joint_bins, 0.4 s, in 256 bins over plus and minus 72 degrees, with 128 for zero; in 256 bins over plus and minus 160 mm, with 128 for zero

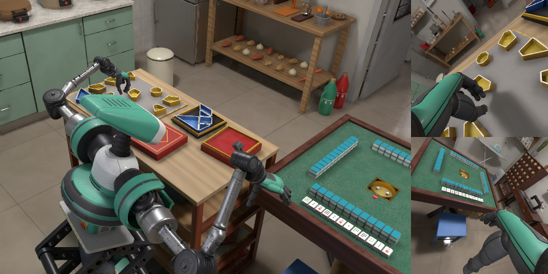R joints 128 95 -60 112 -93 108 -148, 393 -458 259, 1 1 -100, 94 -33 1, 96, tips 15 -12 123, 21 106 124, 4 106 125, -13 107 122, -28 104 102. L joints 93 106 -66 82 99 -64 -11, 432 674 81, 0 1 -100, -97 -22 -1, 14, tips 15 -32 125, 24 -61 126, 6 -61 126, -10 -40 66, -22 -39 59. Torso joints 128. Base. Camera -366 -1108 1194, 49 64 -58, 82 -57 6

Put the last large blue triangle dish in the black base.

128 128 128 128 128 128 128 255 128 128 128 128 128 128 128 128 128 128 128 128 128 128 128 131 133 124 105 143 122 96 38 128 128 128 128 128 128 128 128 128 128 128 128 128 128 128 128 128 128 128
